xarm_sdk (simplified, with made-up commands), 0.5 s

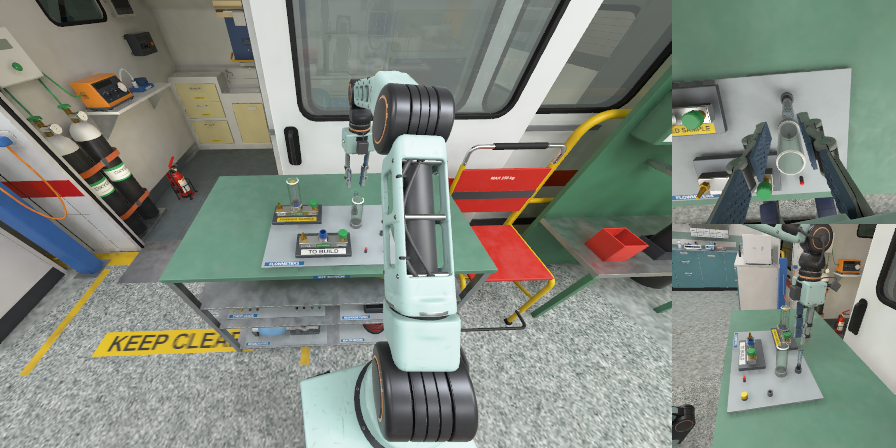R 639 -99 169, -1 0 -100, 0 -100 0, 36. Camera -1 117 630, 69 -15 -71, -22 -98 0
arm.set_servo_cartesian([638.6, -99.2, 168.9, -179.8, 0.4, -0.2])
arm.set_gripper_position(224)

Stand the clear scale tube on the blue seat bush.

arm.set_servo_cartesian([642.3, -102.9, 159.8, -180.0, 0.0, -0.2])
